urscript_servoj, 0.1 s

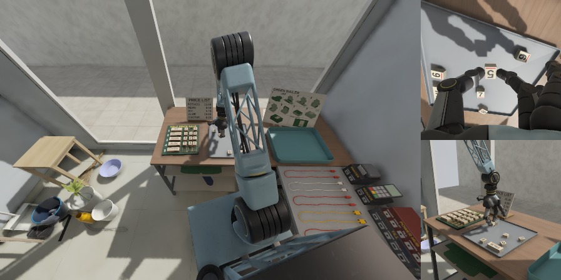R joints 0 44 -12 108 18 27 -20, 693 -105 73, 4 -1 -100, 100 -7 4, 23, tips 0 -25 176, 30 115 164, 0 21 178, -30 115 164. Torso joints 563. Camera 13 182 908, 60 -18 -78, -29 -96 0
servoj([0.0063, 0.7683, -0.2020, 1.8921, 0.3121, 0.4710, -0.3559])
rq_move(217)
set_thumb([0.000, -0.025, 0.176])
set_index([0.030, 0.115, 0.164])
set_middle([0.000, 0.021, 0.178])
set_ring([-0.030, 0.115, 0.164])
set_torso([0.563])

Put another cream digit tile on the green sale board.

servoj([-0.0157, 0.7391, -0.1343, 1.9300, 0.2276, 0.4529, -0.4880])
rq_move(241)
set_thumb([0.000, -0.024, 0.175])
set_middle([0.000, 0.019, 0.177])
